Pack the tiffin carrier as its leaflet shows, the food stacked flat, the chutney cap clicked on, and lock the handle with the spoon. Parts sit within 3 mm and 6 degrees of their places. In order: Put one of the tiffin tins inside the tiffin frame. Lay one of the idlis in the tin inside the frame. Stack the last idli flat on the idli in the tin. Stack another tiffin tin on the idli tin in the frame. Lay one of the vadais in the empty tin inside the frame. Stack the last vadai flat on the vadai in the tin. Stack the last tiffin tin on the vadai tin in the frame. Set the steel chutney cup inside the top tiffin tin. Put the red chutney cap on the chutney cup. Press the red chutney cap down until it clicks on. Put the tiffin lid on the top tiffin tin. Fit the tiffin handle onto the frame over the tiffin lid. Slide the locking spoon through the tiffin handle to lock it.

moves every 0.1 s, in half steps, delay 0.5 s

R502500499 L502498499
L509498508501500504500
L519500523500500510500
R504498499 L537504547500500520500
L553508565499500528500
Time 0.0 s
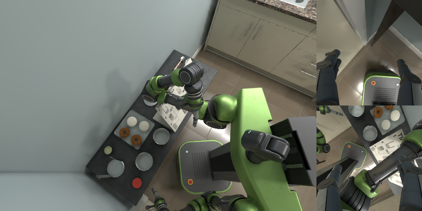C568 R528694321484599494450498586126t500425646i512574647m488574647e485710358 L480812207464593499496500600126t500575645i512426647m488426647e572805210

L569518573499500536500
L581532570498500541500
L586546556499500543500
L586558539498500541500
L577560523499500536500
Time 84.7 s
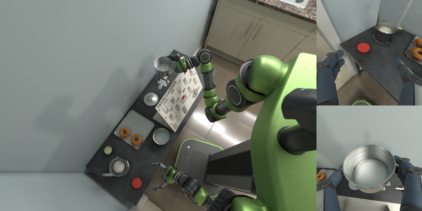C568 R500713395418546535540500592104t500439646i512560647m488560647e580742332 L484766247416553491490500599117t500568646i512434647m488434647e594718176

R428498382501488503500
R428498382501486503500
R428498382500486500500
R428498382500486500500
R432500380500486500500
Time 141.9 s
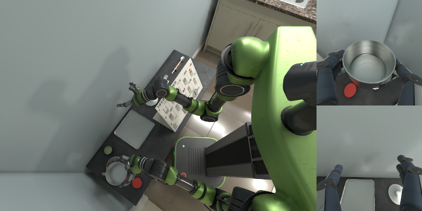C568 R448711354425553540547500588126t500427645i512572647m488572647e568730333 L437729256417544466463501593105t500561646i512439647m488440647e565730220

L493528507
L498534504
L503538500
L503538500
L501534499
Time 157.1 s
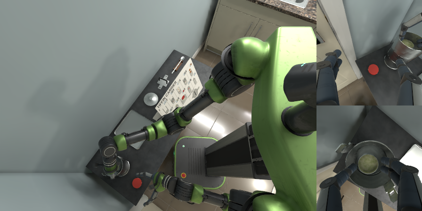C568 R428746261481598498488500599051t500465646i512534647m488533647e514712311 L471741233421552469464500593126t500573646i512428647m488428647e604718210

Rm500501500
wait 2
R503490500500500497500t500505500i500495500m500495500
R503482500500500494500
R501484499501500486500t500505500i500495500m500495500
R499494499502500479500t500505500i500495500m500495500
R499502499504500475500t500505500i500495500m500495500
R499504499504498478500t500502500i500498500m500498500
R501502499502498485500t500506499i500495499m500495499
R504502499502500490500t500502500i500498500m500498500
R503500500500500494500t500507499i500494499m500495499
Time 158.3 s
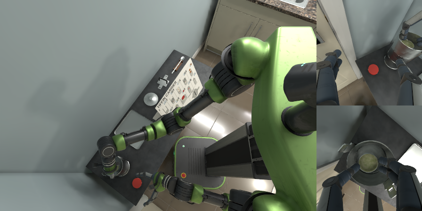C568 R428744260488599498488501599039t500472645i512528647m488527647e510709310 L471741233421552469464500593126t500573646i512428647m488428647e604718210

R503498500t500498500i500500501m500501500
Ri500501500
hold
Rt500499501
R501500501
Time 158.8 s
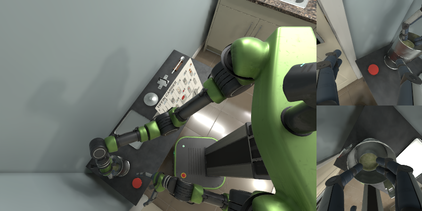C568 R428745260500600500488500599027t500478645i512522646m488522646e505704309 L471741233421552469464500593126t500573646i512428647m488428647e604718209

R501504501
R501510501
R503512503
R503512503
R503506506
R500504508
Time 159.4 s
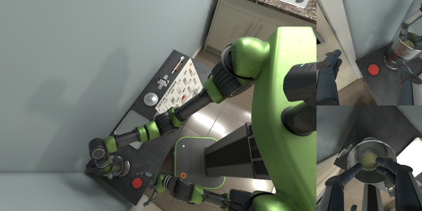C568 R428745260501600500487500599031t500475646i512523646m488523646e505704309 L471741233421552469464500593126t500573646i512428647m488428647e604718210

R499504511
R499504511
hold
R501500504
R503490503
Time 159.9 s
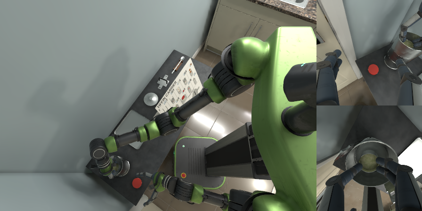C568 R428747260500600500487500599031t500475646i512523646m488523646e505704309 L471741233421552469464500593126t500573646i512428647m488428647e604718210

R504484502
R503484500
R501486501
hold
hold
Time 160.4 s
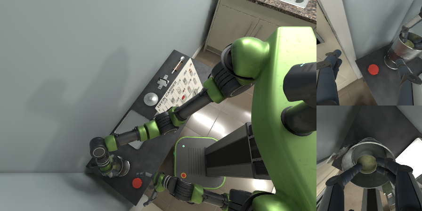C568 R427747261501600500487500599031t500476646i512523646m488523646e505704310 L470741233421552469464500593126t500573646i512428647m488428647e604718210

hold
hold
hold
R503502494
R505506490
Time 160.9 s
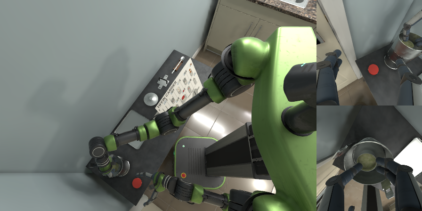C568 R428745262501600500487500599031t500476646i512523646m488523646e505704310 L471741233421552469464500593126t500573646i512428647m488428647e604718210

R505512490
R504512496
R503510503
R500504508
R499504511
R499504511
hold
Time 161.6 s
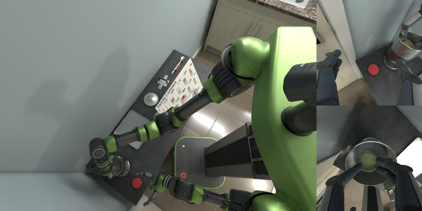C568 R428747260501600500487500599030t500476646i512523646m488523646e505704309 L471741233421552469464500593126t500573646i512428647m488428647e604718209

R500500506
R503490503
R503484503
R503482500
R501486501
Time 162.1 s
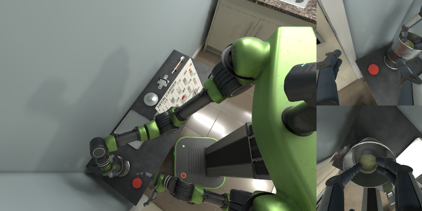C568 R427747261501600500487500599031t500476646i512523646m488523646e505704310 L471741233421552469464500593126t500573646i512428647m488428647e604718210

hold
hold
hold
hold
hold
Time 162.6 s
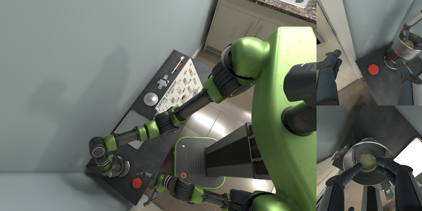C568 R427745262500600500487500599031t500476646i512523646m488523646e505704310 L471741233421552469464500593126t500573646i512428647m488428647e604718209

R504502496
R505506490
R506512489
R503512494
R503508503
R500504508
R499504511
R499504511
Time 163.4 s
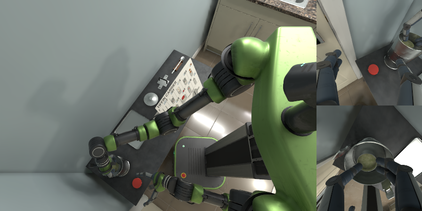C568 R428746261501600500487500599031t500476646i512523646m488523646e505704309 L471741233421552469464500593126t500573646i512428647m488428647e604718209

hold
R503502506
R503492503
R503486503
R501482501
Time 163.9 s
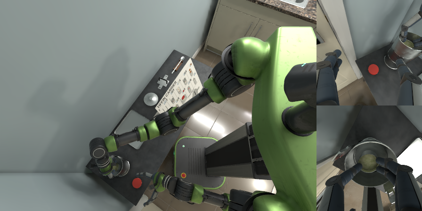C568 R427747261500600499487501599031t500475646i512523646m488523646e505704309 L471741233420552469464500593126t500573646i512428647m488428647e604718210

R501484501
hold
hold
hold
hold
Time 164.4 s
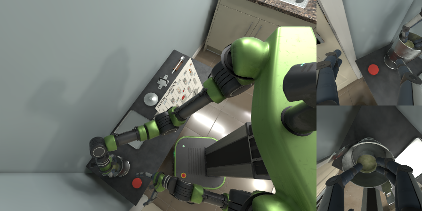C568 R427746262501600500487500599031t500476646i512523646m488523646e505704310 L471741233421552469464500593126t500573646i512428647m488428647e604718209

hold
R505504493
R505510487
R505514487
R505514493
R503508503
R502506509
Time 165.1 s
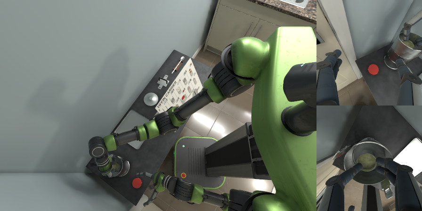C568 R427745261501600500487500599031t500476646i512523646m488523646e505704309 L471741233421552469464500593126t500573646i512428647m488428647e604718210

R501504510i500500501m500500501
R499504511i500501501m500501501
Rt500501499
Ri500502501m500502501
R503498506
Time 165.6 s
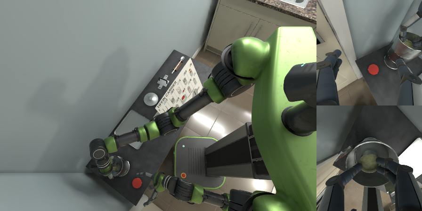C568 R428747260500600500487500599031t500475646i512523646m488523646e505704309 L471741233420552469464500593126t500573646i512428647m488428647e604718210

R503492506i500503501m500503501
R503488503t500502500i500503501m500503501
R503484503t500501500
Ri500499500m500499500
hold
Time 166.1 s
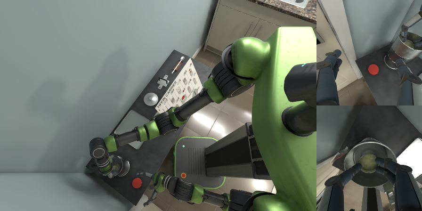C568 R427747261500600500487500599031t500475645i512523646m488523647e505704309 L471741233421552469464500593126t500573646i512428647m488428647e604718210

hold
hold
hold
R501480501 L500506503503496494500t500492500i500508500m500508500
R503458500 L497516503508494488500t500489500i500512500m500511500
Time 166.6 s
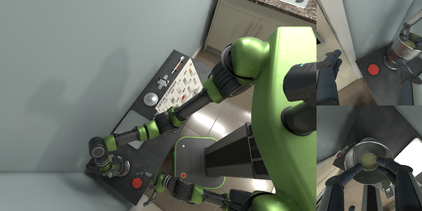C568 R428745261501600500487500599031t500476645i512524647m488524647e505704309 L471741233421552469464500593126t500573646i512428647m488428647e604718209

R501428501 L494528503514490479500t500489499i500511499m500511499
R501412501 L491536502518488473500t500490499i500511499m500510499
R501410501 L488542505521486467500t500489500i500511500m500511500
R503420500 L486546505523484466500t500488500i500513500m500512500
R503440500 L484548504523482466500t500492500i500501500m500505500
R503460500 L484548504523482466500t500493500i500506500m500506500
R501478501 L483546505524484464500t500498500m500503500
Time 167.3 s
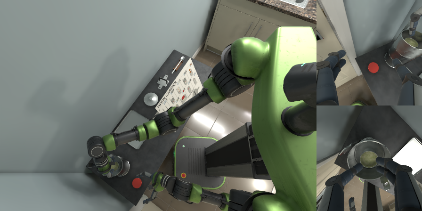C568 R427737261500600500487500599030t500476645i512524647m488524647e503702309 L470744233426560469460498592104t500561646i512441647m488440647e600720211

L478544506524484464500t500497500m500505500
L474542507524484464500t500491499i500506500m500507500
L471542507524484464500t500479497i500514499m500515499
L470542506524484464500t500501500i500501500m500501500
L470542506523484466500t500507501i500497500
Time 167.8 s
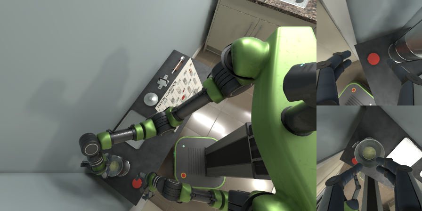C568 R427723261500600500487500599030t500476645i512524647m488524647e500699308 L467756234450583475447495585077t500547646i512453646m488452647e587726217

L469540507521484467500
L471536507520484468500
L476530506518486473500i500498500
L480526505515490478500m500499500
L487518504512492484500
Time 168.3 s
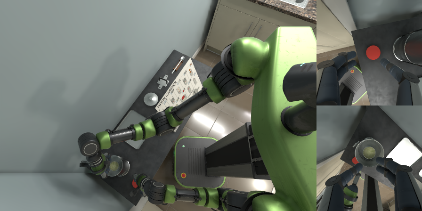C568 R427723261501600500487500599030t500476645i512524647m488524647e500698308 L461766235477596487436495577064t500541645i512460646m488459647e570730222

R504498502 L494512503506496489500
L497504503503496494500
hold
L501500501
hold
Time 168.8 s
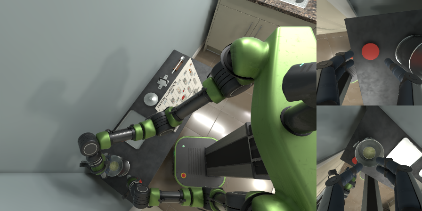C568 R427723261501600500487500599030t500476645i512524647m488524647e500699308 L456773237498600498429499570071t500545646i512456646m488457647e556730223

hold
L500516500500502500500
L500536500
L499554501
L501558501
L501548501
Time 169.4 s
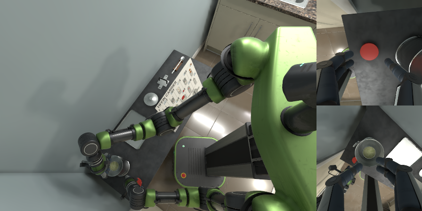C568 R427723261501600500487500599030t500476645i512524647m488524647e500699308 L455774237500600500427500569072t500545646i512456646m488456647e554730223

L501534501
L501518501
hold
hold
hold
